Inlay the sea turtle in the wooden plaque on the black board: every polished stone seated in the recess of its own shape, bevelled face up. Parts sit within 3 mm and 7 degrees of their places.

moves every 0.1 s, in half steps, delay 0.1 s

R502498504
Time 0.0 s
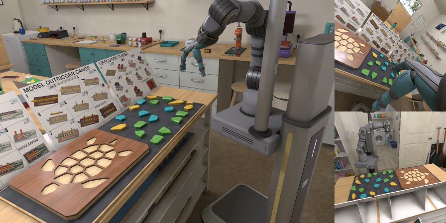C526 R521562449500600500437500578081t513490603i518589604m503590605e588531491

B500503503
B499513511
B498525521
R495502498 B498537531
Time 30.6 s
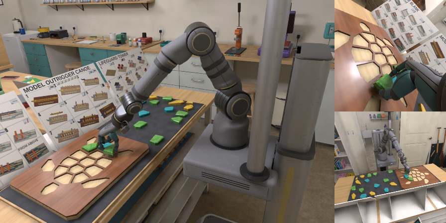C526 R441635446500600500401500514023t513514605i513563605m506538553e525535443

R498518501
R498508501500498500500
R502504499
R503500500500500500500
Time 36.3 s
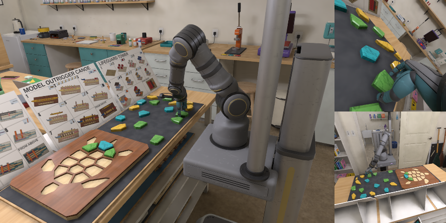C526 R516643532500600500540500592035t513507605i513571605m506537562e519539454

Rt500503500i500495500
Ri500495500
Rt500503500i500495500
Rt500504500i500495500
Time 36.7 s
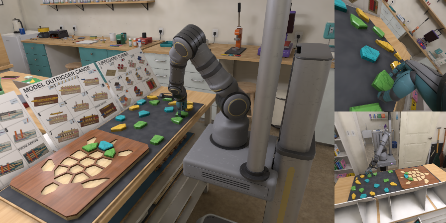C526 R516643532500600500540500592029t513510605i513565605m506537562e519539454

Rt500504500i500499500
Rt500502500i500497500
Rt500507499i501491498m500500498
Rt501512498i502486497m500500497
Rt501513498i502486497
Rt500515498i501486498m500500497
Rt501515498
Rm500500497
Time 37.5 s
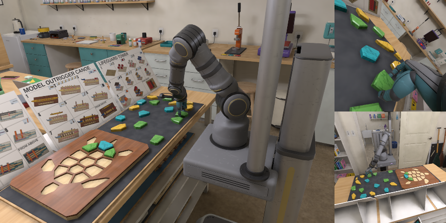C526 R516643532500600500540500592026t513511604i513563605m506537559e519539454

hold
hold
R498480501i502486497m500500498
R493460498500498500500
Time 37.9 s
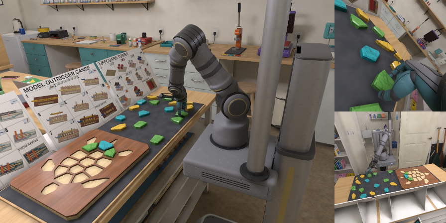C526 R516642532500600500540500592026t513511604i512563606m506537556e519539454

R477444491500488500500
R455438480500476500500m500500498
R430442462500460500500
R410450445500446500500
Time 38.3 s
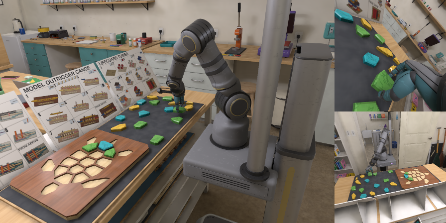C526 R512634530500600500532500595026t513511604i513562606m506537554e525535451

R392466426500430500500
R380480412500418500500
R376492400500412500500
R377498392500410500500
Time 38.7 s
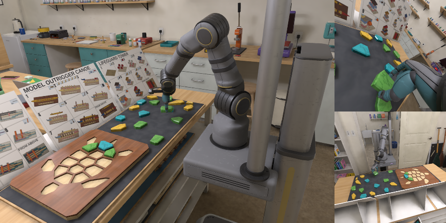C526 R494628519500600500494500600026t513511604i513562606m506537553e535530447

R383500387498410501500
R392500382497408500500
R402498376498408501500
R413498372498408501500
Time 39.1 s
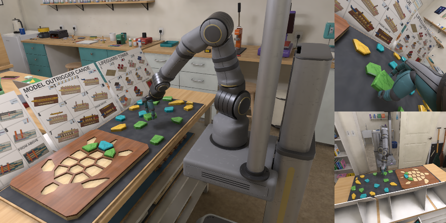C526 R476629500501600500447500585026t513511604i513562606m506537553e539529447

R424498368498408501500
R434500367498410501500
R445498380498418501500
R450498393498426501500
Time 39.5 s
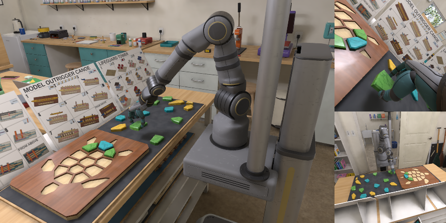C526 R464629479501600500412501548026t513511604i513562606m506537553e541529449

R454498403498432501500
R451498400498432501500e479508541
R445498393498428501500e470514548
R437498383497420503500e455522558
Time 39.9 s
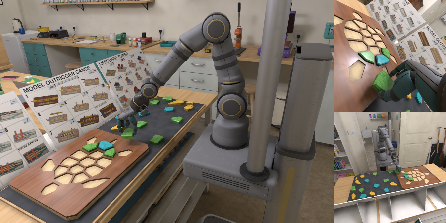C526 R456629463501600501401501511026t513511604i513562606m506537553e540529454

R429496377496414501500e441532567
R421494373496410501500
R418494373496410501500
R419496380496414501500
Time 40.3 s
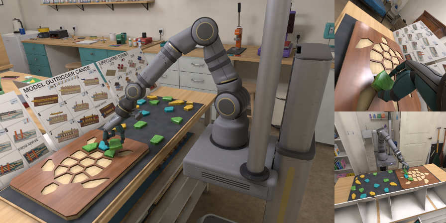C526 R445629443501600502407502464026t513511604i513562606m506537553e532533463

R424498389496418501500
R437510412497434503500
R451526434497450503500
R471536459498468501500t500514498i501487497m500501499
